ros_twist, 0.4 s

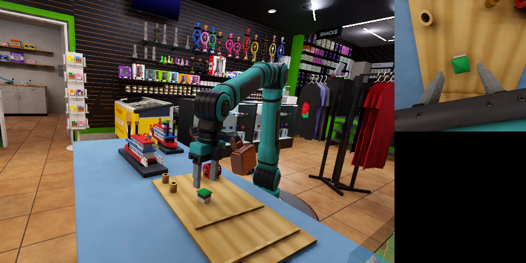R 726 206 78, 0 -1 -100, -99 -16 0, 63. Camera 1092 627 344, -59 -78 -21, -80 59 7

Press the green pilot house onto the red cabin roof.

twist: {linear: {x: 0.000, y: -0.003, z: -0.002}, angular: {x: 0.00, y: 0.00, z: 0.00}}
gripper: {position: 0.063}
